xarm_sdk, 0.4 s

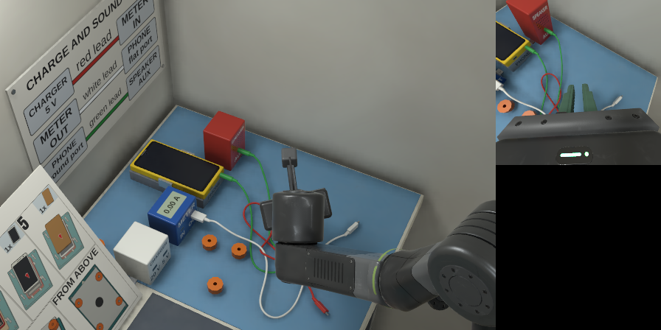R 489 -385 77, 17 -65 -74, -89 -43 17, 14. Camera 321 405 1089, 20 -63 -75, -95 -31 0
arm.set_servo_cartesian([488.7, -385.2, 76.7, 167.2, -40.3, -55.8])
arm.set_gripper_position(105)

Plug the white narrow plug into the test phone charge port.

arm.set_servo_cartesian([425.3, -413.4, 64.6, 160.6, -39.5, -80.5])
